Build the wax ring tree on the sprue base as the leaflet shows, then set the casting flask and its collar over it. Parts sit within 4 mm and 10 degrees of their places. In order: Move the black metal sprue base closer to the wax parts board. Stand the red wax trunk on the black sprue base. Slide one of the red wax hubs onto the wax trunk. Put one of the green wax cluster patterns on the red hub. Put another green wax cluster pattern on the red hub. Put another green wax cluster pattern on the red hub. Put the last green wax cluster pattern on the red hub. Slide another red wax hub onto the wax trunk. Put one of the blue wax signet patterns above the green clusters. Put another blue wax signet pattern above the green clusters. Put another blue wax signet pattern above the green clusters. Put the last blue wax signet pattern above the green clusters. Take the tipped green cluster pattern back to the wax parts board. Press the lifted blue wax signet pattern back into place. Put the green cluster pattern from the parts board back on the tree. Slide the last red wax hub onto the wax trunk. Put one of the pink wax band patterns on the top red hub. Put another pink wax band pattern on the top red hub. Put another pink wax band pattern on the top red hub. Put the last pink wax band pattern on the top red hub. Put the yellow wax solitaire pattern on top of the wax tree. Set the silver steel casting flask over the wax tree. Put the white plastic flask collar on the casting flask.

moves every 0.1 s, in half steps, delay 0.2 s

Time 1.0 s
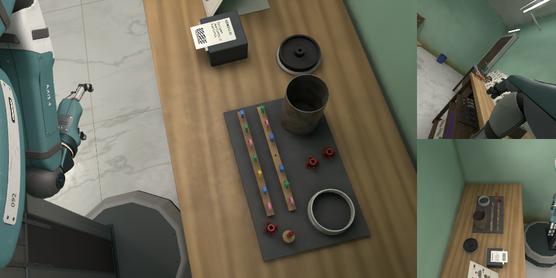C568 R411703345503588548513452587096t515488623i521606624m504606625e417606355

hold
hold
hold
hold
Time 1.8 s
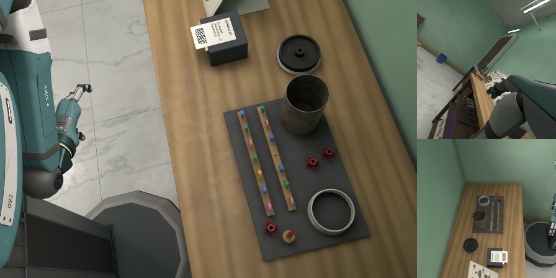C568 R412703345502588548514452587096t515488623i521606624m504606625e417606355

Ri495500500m501446477
Ri495500500m502446460
Rm502466454
Rm501488469
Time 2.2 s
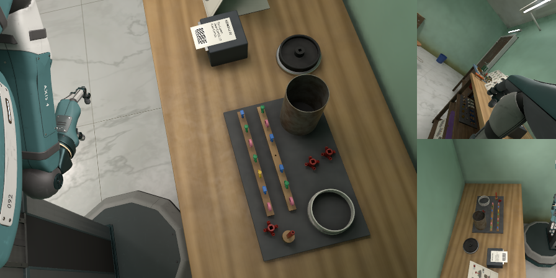C568 R412703345502588548514452587077t515488623i517605624m505556606e417606355

hold
hold
hold
hold
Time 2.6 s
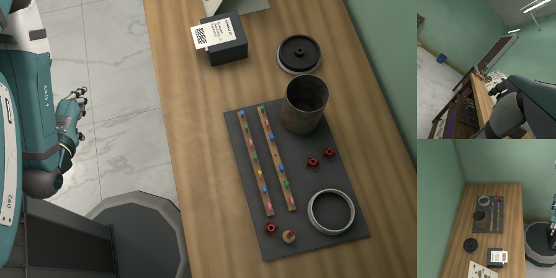C568 R412703345502588548513452587072t515488623i515605624m506544575e417606355

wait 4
R512488505498504500500t500506502i500488502
R518482507498506500500t500511502i500483502
Rt500511501i500484501
R504498500500502500500t500512500i500489500
Rt500509500i500489500
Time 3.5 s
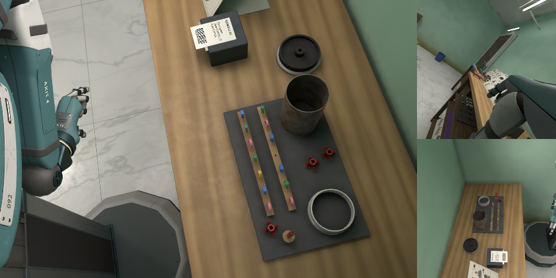C568 R414701346504588547516453587055t515497625i515590626m506544575e420603356

Rt500510500i500489500
Rt500511500i500496500
Rt500509500i500496500
Rt500509500
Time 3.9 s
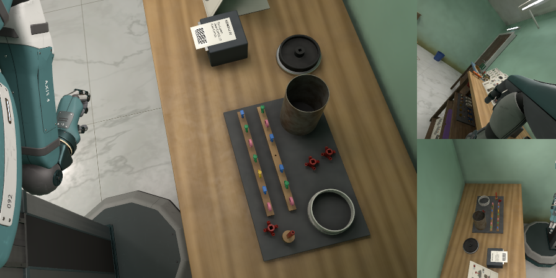C568 R414701346504588547516453587039t515507625i515579626m506544575e420603356

Rt500506499i501488498m500500498
Rt500503500i500499500m500500499
Rt500506499i500493499
Rt499500500i499505501m500500501
